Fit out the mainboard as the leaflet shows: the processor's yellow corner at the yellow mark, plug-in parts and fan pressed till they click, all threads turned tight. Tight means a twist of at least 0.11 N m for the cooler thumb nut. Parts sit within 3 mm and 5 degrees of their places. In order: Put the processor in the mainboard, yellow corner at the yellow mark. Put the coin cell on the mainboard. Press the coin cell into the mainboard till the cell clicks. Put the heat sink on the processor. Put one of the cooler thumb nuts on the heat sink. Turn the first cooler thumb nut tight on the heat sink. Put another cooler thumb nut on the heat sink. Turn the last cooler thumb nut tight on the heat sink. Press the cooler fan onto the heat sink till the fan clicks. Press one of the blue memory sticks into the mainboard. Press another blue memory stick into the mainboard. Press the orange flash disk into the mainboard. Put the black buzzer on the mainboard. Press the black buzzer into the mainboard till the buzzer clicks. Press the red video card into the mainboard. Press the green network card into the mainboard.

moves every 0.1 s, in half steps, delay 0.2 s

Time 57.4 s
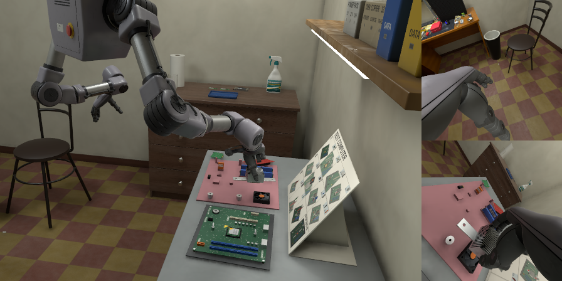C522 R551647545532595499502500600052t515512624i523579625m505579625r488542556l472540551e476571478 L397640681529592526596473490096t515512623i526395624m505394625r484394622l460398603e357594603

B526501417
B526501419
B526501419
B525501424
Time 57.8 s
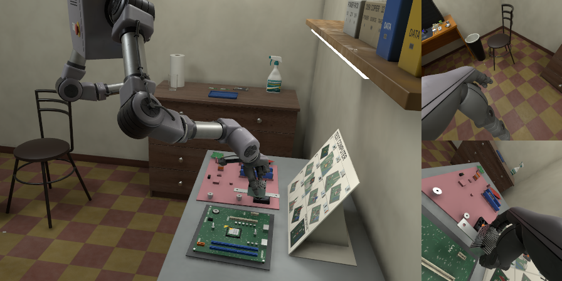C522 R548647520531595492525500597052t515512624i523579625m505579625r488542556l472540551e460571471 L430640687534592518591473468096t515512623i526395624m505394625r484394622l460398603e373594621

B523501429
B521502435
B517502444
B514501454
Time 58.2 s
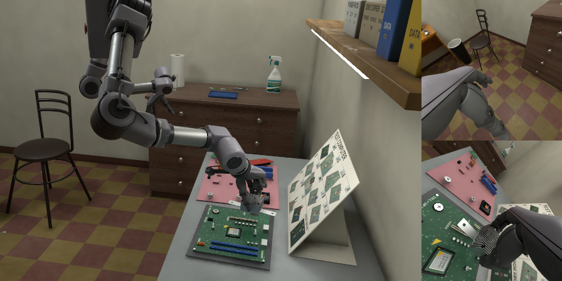C522 R542647498529595486545500589052t515512624i523579625m505579625r488542556l472540551e445571469 L460640687537592511582473450096t515512623i526395624m505394625r484394622l460398603e390594633

B511500465
B508501477
B504501489
hold
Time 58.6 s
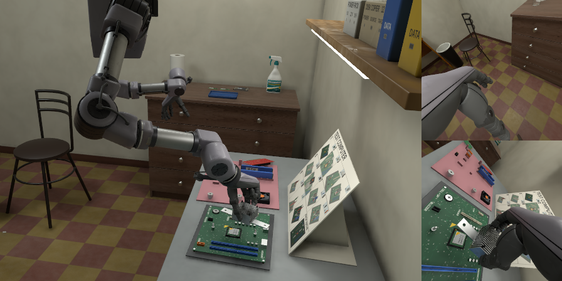C522 R536647487527595483554500584052t515512624i523579625m505579625r488542556l472540551e437571469 L475640684538592507576473441096t515512623i526395624m505394625r484394622l460398603e400594638

hold
hold
hold
hold
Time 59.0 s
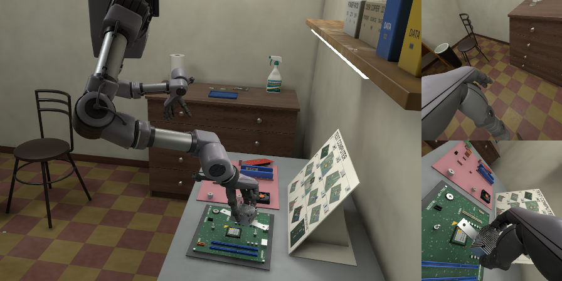C522 R536647487527595483554500584052t515512624i523579625m505579625r488542556l472540551e436571470 L476640684538592507576473441096t515512623i526395624m505394625r484394622l460398603e400594639

hold
R492502506500488500500
R483508516499474498500
R470518528499456498500
R465528532499446498500
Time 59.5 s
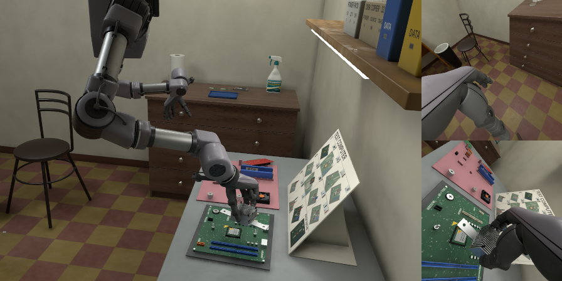C522 R535647488528595484550500587052t515512624i523579625m505579625r488542556l472540551e436571469 L476640684538592507576473441096t515512623i526395624m505394625r484394622l460398603e400594639

R475534525500458498500
R489536512500480498500
R497524505
hold
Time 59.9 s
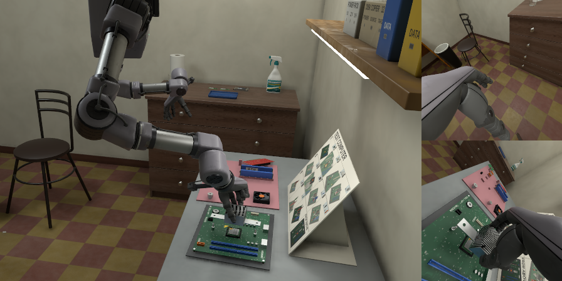C522 R530653494533594492522500597052t515512624i523579625m505579625r488542556l472540551e438574472 L476640684538592507576473441096t515512623i526395624m505394625r484394622l460398603e400594639

hold
hold
hold
R500504498
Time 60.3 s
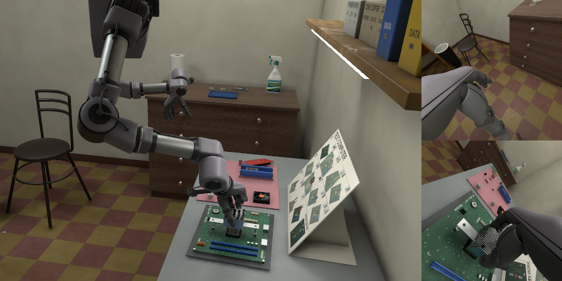C522 R529656494534594492522500598052t515512624i523579625m505579625r488542556l472540551e437575473 L476640684538592507576473441096t515512623i526395624m505394625r484394622l460398603e400594639

R500508498500498502500
R502514499
R502520500
R500520500
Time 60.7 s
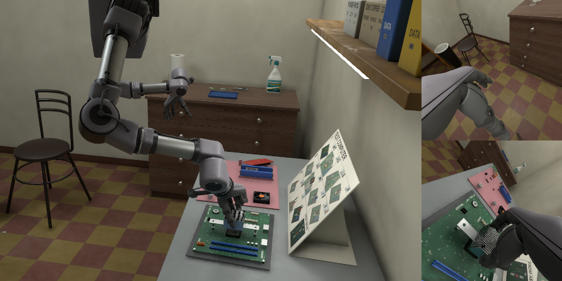C522 R530657494533594493521500598052t515512624i523579625m505579625r488542556l472540551e438577474 L476640684538592507576473441096t515512623i526395624m505394625r484394622l460398603e400594639

R500516500
R500510500
R500506500
hold
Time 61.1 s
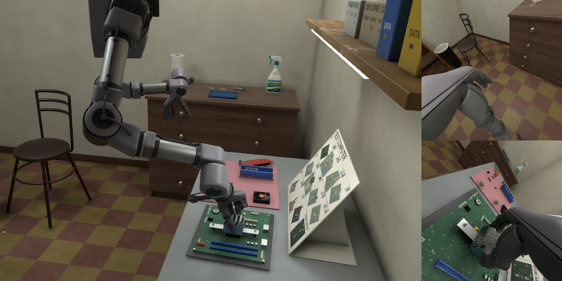C522 R530661494533594493521500598052t515512624i523579625m505579625r488542556l472540551e439579477 L476640684538592507576473441096t515512623i526395624m505394625r484394622l460398603e400594639

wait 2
Rt501516498i500492499m500492498
Rt500501500i500499500m500499500
Rt500499500i500501500m500501500
hold
Rt501500500i500501500m500501500
Rt500499500i500501500m500501500
Rt500496500i500505500m500505500
Rt500493500i501509500m500509500r500498505l500499504
Rt500496500i501507500m500507500r500497506
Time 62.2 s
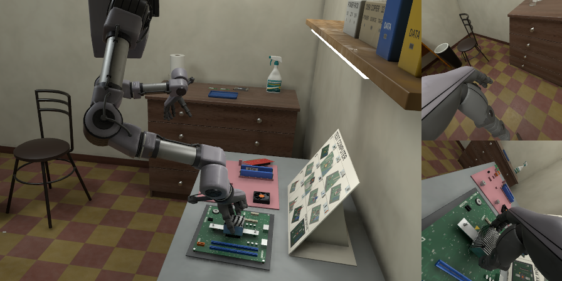C522 R530661494533594493521500598058t515509624i524581625m505581625r488542556l472540551e439579477 L476640684538592507576473441096t515512623i526395624m505394625r484394622l460398603e400594639

Rr500498507l500499504
Rt500501500r500500505l500499504
Rr500500504l500499504
R500488500l500499503
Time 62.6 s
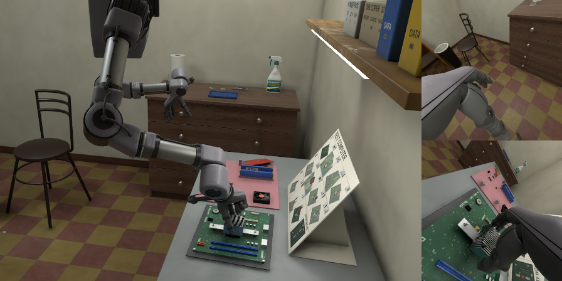C522 R530661494533594493521500598070t515504624i524589625m505589625r489540563l473539555e439579477 L476640684538592507576473441096t515512623i526395624m505394625r484394622l460398603e400594639

R500470500
R500456498
R500452500
R502462500502500500500
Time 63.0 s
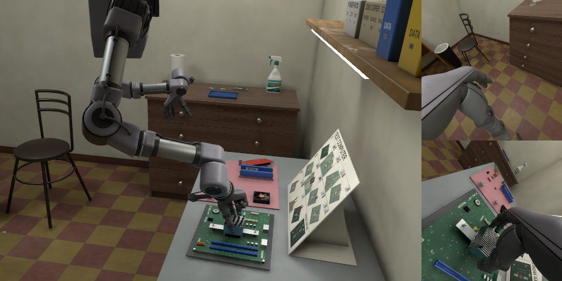C522 R530658494533594492521501598069t515505624i524589625m505589625r489540566l473538559e438576474 L476640684538592507576473441096t515512623i526395624m505394625r484394622l460398603e400594639

R500482502
R500496500
hold
hold
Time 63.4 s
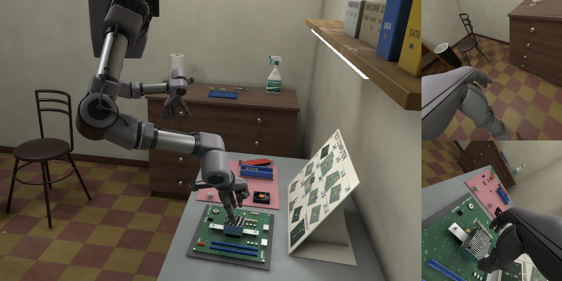C522 R530651494533594493521500598069t515505624i524589625m505589625r489540566l473538559e438572470 L476640684538592507576473441096t515512623i526395624m505394625r484394622l460398603e400594639

R500500500m500499500
Rt500496501i501505501m500488498
Rt500490500i501510500m500469483
Rt500486499i501513499m500458461
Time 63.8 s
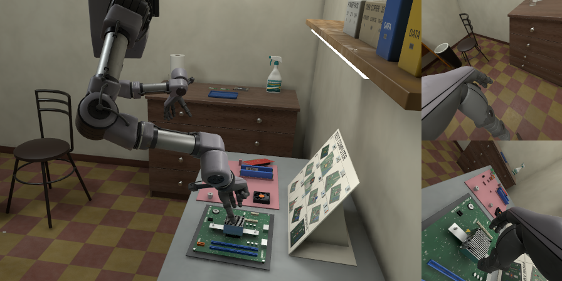C522 R530651494533594493521500598069t515504625i524590626m505586625r489540566l473538559e438572470 L476640684538592507576473441096t515512623i526395624m505394625r484394622l460398603e400594639

Rt500487498i501511499m500470456
Rm500486469
Rt500497499
Rm500499495
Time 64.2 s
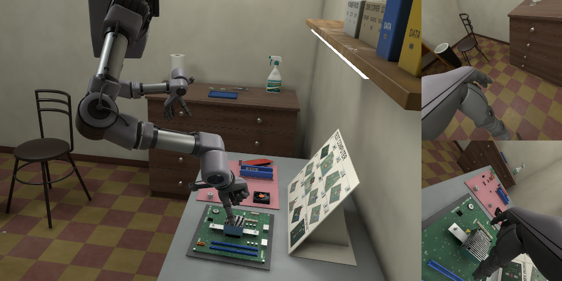C522 R530651494533594493521500598071t515488623i526605624m505544579r489540566l473538559e438572470 L476640684538592507576473441096t515512623i526395624m505394625r484394622l460398603e400594639

hold
R500498502t500506501i499494501
R495492521501502504500t500509501i499491501
R488484547502502509500t500512501i499489501
R479478585505504512500t500511500i499490500
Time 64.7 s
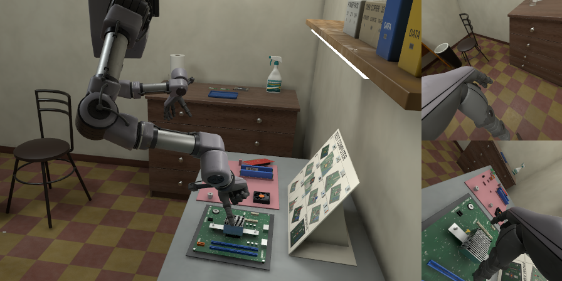C522 R529651495532594493521500598066t515491624i526601625m505543575r489540566l473538559e438572470 L476640684538592507576473441096t515512623i526395624m505394625r484394622l460398603e400594639

R471476614508506510500t500511500i499490500
R465484631509508504500t500511500i499489500
R464496633508508500500t500511500i499489500
R466512634507508514500t500511500i499489500
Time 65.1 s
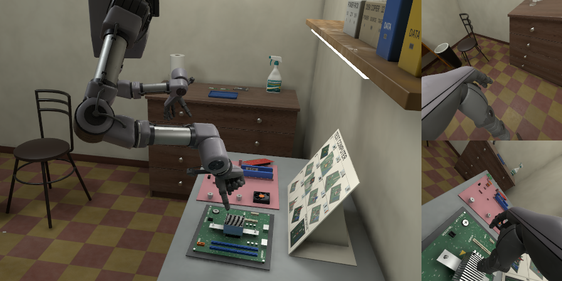C522 R525647513526597496524498597046t515505624i524588625m505543574r489540566l473538559e430581482 L476640684538592507576473441096t515512623i526395624m505394625r484394622l460398603e400594639

R471530625506508533500t500511500i499489500
R483544599505506538500t500509500i499490500
R489550569501504535500t500507500i500495500
R493538537500502523500t500498500
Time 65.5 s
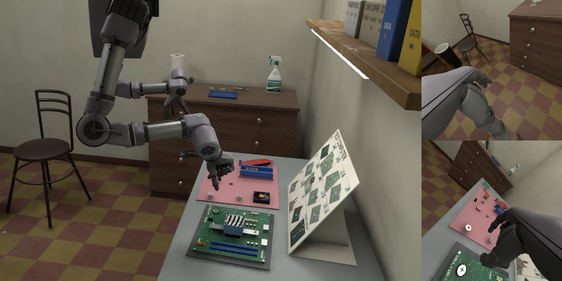C522 R518651540512599500531497595025t515518624i523574626m505543574r489540566l473538559e428597515 L476640684538592507576473441096t515512623i526395624m505394625r484394622l460398603e400594639

Rt500507499i499489498m500500498r500501499l500500499
R498502500t499500500i500498500m500500499r500500501l500500501
Rt500503500i500497500
R500502500i500504501m500500501r500500501l500500501
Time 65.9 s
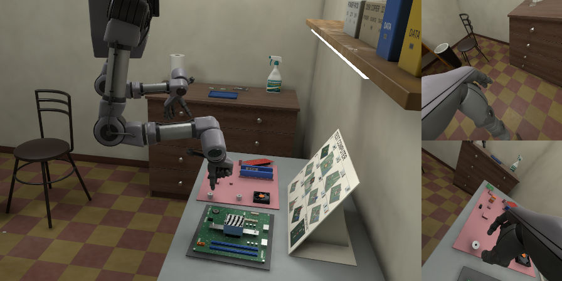C522 R516657547499600500532500595016t515524624i522565625m505543573r489540565l473538559e432599523 L476640684538592507576473441096t515512623i526395624m505394625r484394622l460398603e400594639

R494512500
R487526503i500502500
R484538504
R486540505500500498500
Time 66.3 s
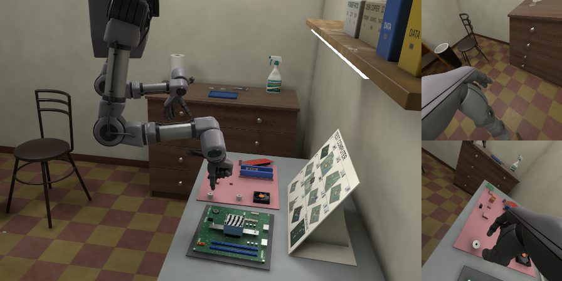C522 R515658547499600500532500595016t515524624i522568626m505543574r489540566l473538560e431599523 L476640684538592507576473441096t515512623i526395624m505394625r484394622l460398603e400594639

R493534502
R496526501
R502516500
R500512500
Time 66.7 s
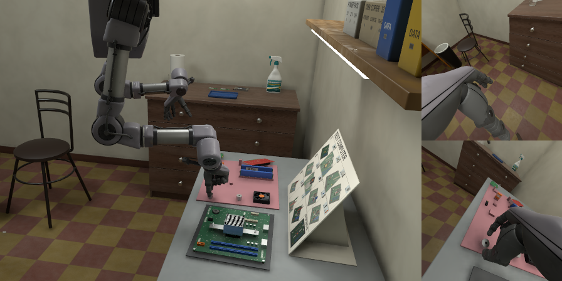C522 R513666547500600500532500595017t515524624i522568625m505543574r489540566l473538560e430599525 L476640684538592507576473441096t515512623i526395624m505394625r484394622l460398603e400594639

R500506500
hold
hold
Rt500501500i500499500
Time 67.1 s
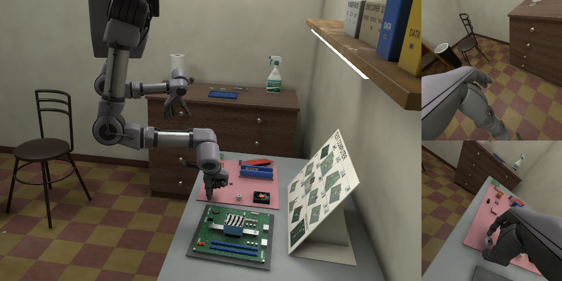C522 R513668547500600500532500595017t515524624i522568625m505543574r489540566l473538560e431599525 L476640684538592507576473441096t515512623i526395624m505394625r484394622l460398603e400594639

Rt500504500i500496500
Rt500504500
Rt500504500i500496500
Rt500504500i500496500
Ri500496500
Rt500503500i500495500
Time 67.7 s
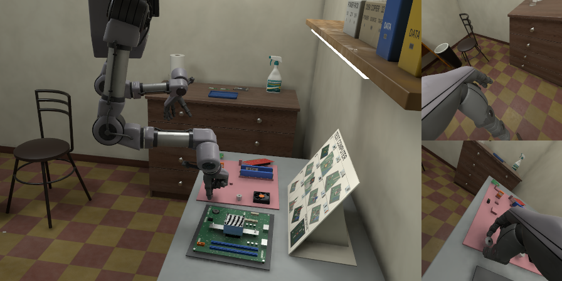C522 R513668547500600500532500595010t515529624i522564625m505543574r489540566l473538560e431599525 L476640684538592507576473441096t515512623i526395624m505394625r484394622l460398603e400594639

Rt500502499i500498499
Rt501507498i500493497m500500498r500500498l500500498
Rt501513496i499489495m500500497r500500497
Rt501513496i499487495m500500497l500500497
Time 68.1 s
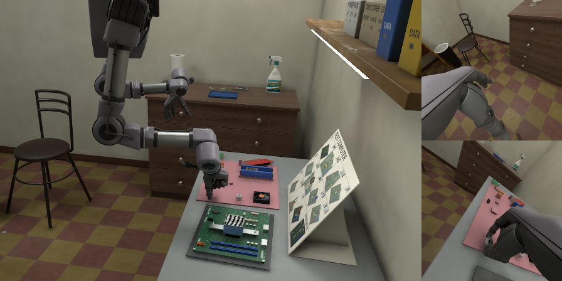C522 R513668547500600500532500595008t515530624i522562626m505543574r489540566l473538560e431599525 L476640684538592507576473441096t515512623i526395624m505394625r484394622l460398603e400594639

Rt502513496i499488496m500500497r500500497
Rt503510497i499491497m500500497r500500497l500500498
Rt503505499i500495499m500500497l500500498
Rt503504499i500496499m500500497r500500497l500500498
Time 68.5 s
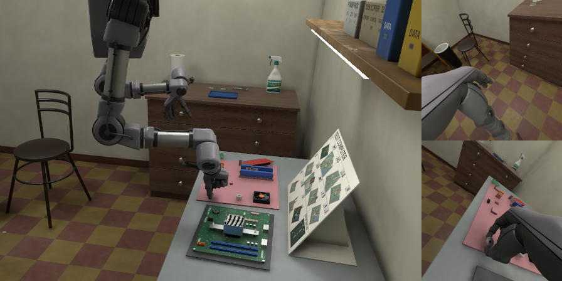C522 R513668547500600500532500595005t514532623i522561625m505544570r489540562l473538557e431599525 L476640684538592507576473441096t515512623i526395624m505394625r484394622l460398603e400594639

R500498500m500500497l500500498
R500480498t501504499r500501498l500501498
R500460492499496496500m500501498
R498454468497480481500
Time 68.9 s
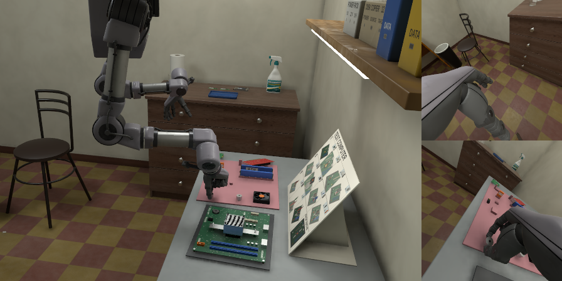C522 R513668547500600500532500595007t516531624i522562625m505544566r489540559l473538554e430599525 L476640684538592507576473441096t515512623i526395624m505394625r484394622l460398603e400594639

R496460441494462466500
R496470417489446462500t501506499i500493498r500501499l500501499
R500474403485438469500
R504478396479434484500t501507499i499492498m500500499r500501499
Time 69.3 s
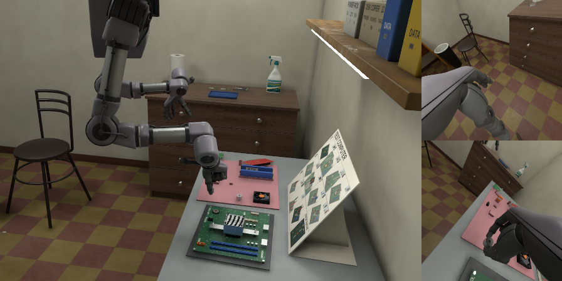C522 R513659539516599498514499599007t515531624i522561625m505545565r488541558l473539553e426595510 L476640684538592507576473441096t515512623i526395624m505394625r484394622l460398603e400594639

R504480392473432499500t501505499i500495499
R506482392476430513500t501506498
R508486395485432525500t501508498i499493498
R510492403495440536500t501509498i499491497r500500499l500500499
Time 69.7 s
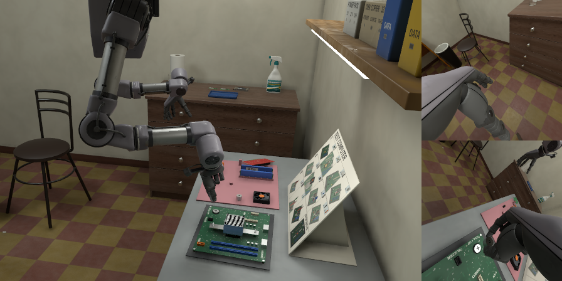C522 R514654518527596494468515593007t515531624i522561626m505545564r488542557l472540552e435588491 L476640684538592506576473441096t515512623i526395624m505394625r484394622l460398603e400594639

R511498416502448542500t501510497i499489496m500500499
R509512449504466534500t502511497i499488496r500501499
R503526480503484519500t503512496i499487495
R497526497
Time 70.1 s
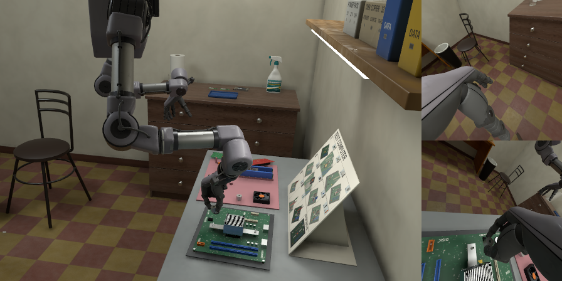C522 R515653499505600499431504572006t514532624i522561625m505545564r488542557l472540551e455589490 L476640684538592507576473441096t515512623i526395624m505394625r484394622l460398603e400594639

R498514501t503513496i499486495l500501500
Rt503511497i499489496
Rt502507499i499493498
Rt502506499i499495498
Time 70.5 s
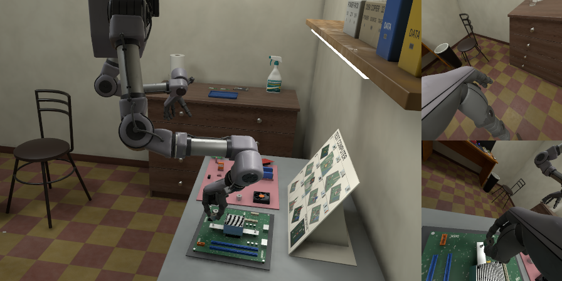C522 R514657498500600501428500570006t514532624i522560625m505545563r488543556l472540551e458590493 L476640684538592507576473441096t515512623i526395624m505394625r484394622l460398603e400594639

R498504500m500500501r500499501l500499501
R499508498
R498512500m500500502
R500516500
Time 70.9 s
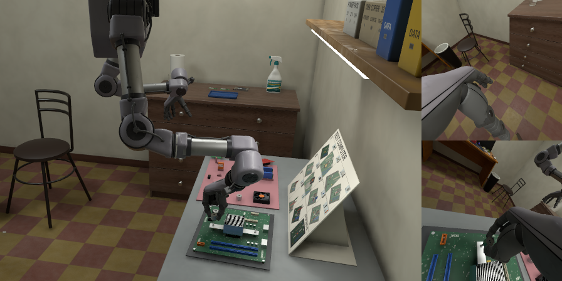C522 R514658498500600500428500570007t515531624i522561625m505545564r488543557l472540552e458590494 L476640684538592507576473441096t515512623i526395624m505394625r484394622l460398603e400594639

R500516500
R500514500
R498510500
R498506500
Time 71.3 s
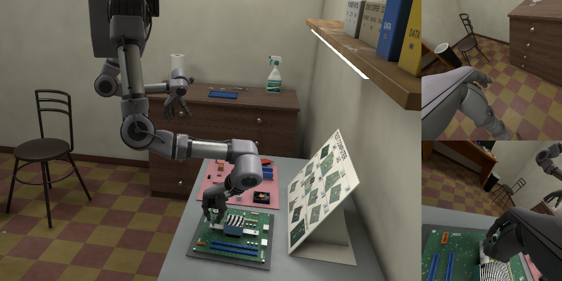C522 R514660498500600500428500570007t515531624i522561625m505545565r488542557l472540552e459591495 L476640684538592507576473441096t515512623i526395624m505394625r484394622l460398603e400594639

R500504502
hold
Rt501508498i499493498
Rt501509498i499491498m500500499
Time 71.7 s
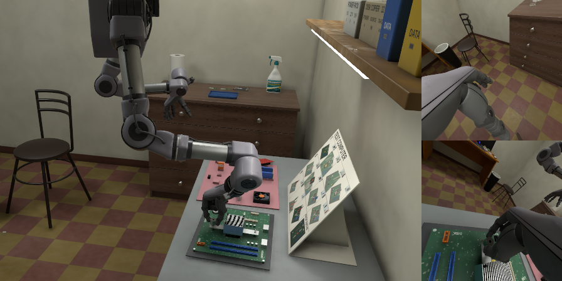C522 R514662497500600500428500570007t515531624i522561625m505545565r488542557l472540552e459591496 L476640684538592507576473441096t515512623i526395624m505394625r484394622l460398603e400594639

R500502500500502500500t502512497i499489497m500500498r500500499l500500499
R500502500500516500500t502513496i499488496
R502504499500536500500t502514496i499487495r500501499l500501499
R502504499500560500500
R502504499500580500500t503513496
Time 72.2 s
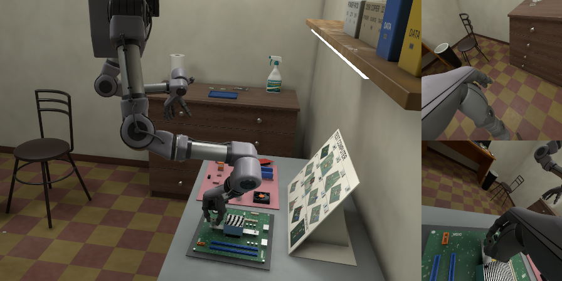C522 R514662497500600500437500578005t514532624i522561625m505545563r488542556l472540551e458590493 L476640684538592507576473441096t515512623i526395624m505394625r484394622l460398603e400594639

R502504499500592498500i499486495
R502502499500594498500
R500502498500594498500
R501504496500594498500
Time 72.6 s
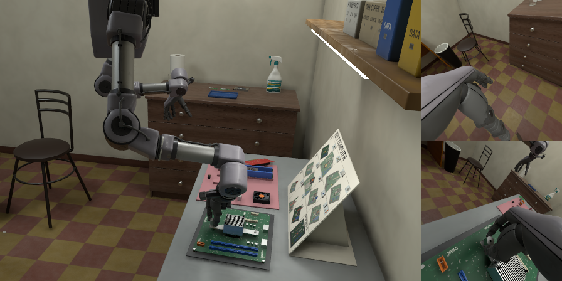C522 R514662497500600499491501600005t514533624i522561625m505545563r488543556l472540551e446583481 L476640684538592506576473441096t515512623i526395624m505394625r484394622l460398603e400594639

R501504496500594498500
R501504496500596498500
R499504496500596498500
R499504496500594498500
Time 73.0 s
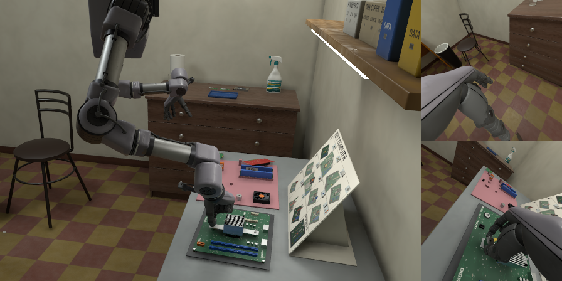C522 R514662497499600500555501584005t515533624i522561625m505545563r488543556l472540551e432575475 L476640684538592507576473441096t515512623i526395624m505394625r484394622l460398603e400594639

R499504496499594498500
R499502496499592498500
R497502497498592500500
R497504497498594500500
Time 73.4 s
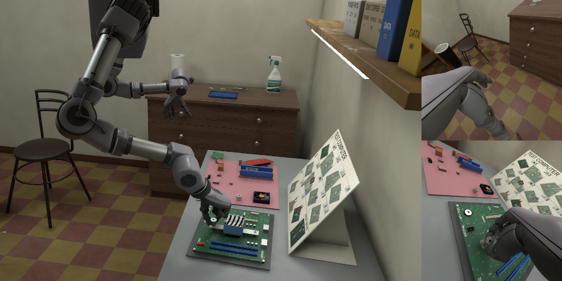C522 R514662496499600501594500533005t515532624i522561625m505545563r488543556l472540551e418579484 L476640684538592507576473441096t515512623i526395624m505394625r484394622l460398603e400594639

R497504497498596500500
R497504497498594500500
R497504497498596500500
R497504497498592501500
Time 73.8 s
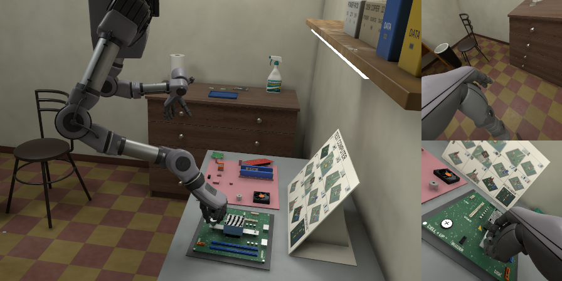C522 R514662497500600501595501468006t515532624i522561625m505545563r488543556l472540551e413588503 L476640684538592507576473441096t515512623i526395624m505394625r484394622l460398603e400594639

R497504497498594501500
R496504499498596501500
R496504499498594501500
R496504499498594501500
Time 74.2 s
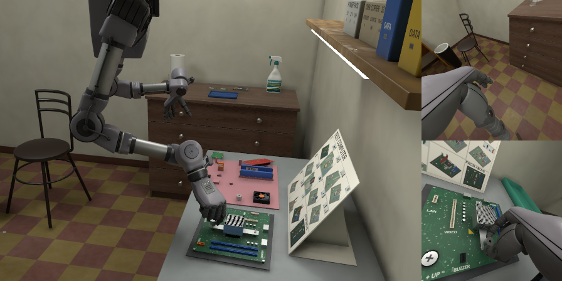C522 R514662497501600501555500417006t515532624i522560625m505545563r488543556l472540551e419595519 L476640684538592507576473441096t515512623i526395624m505394625r484394622l460398603e400594639

R496504501498596501500
R496504501500596502500
R498504501500594502500
R498504501499592504500
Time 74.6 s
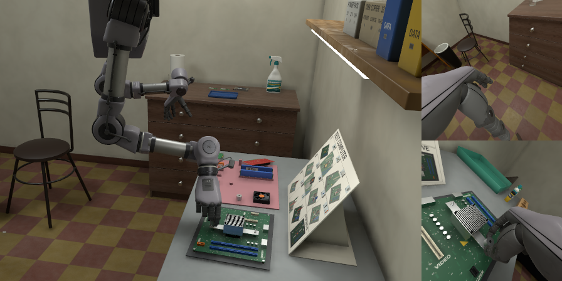C522 R514662497501600500492500400006t514531624i522560625m505545563r488543556l472540551e434600528 L476640684538592507576473441096t515512623i526395624m505394625r484394622l460398603e400594639

R498504501499578504500
R498502501501560502500
R496502501501534502500
hold
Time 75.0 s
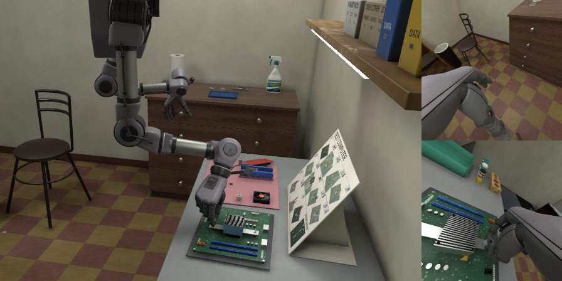C522 R514662497501600500442500418006t514532624i522560625m505545563r488543556l472540551e448601527 L476640684538592507576473441096t515512623i526395624m505394625r484394622l460398603e400594639

R498504501
Rt504514496
Rt503511497i499490497
Rt501504499i499496499
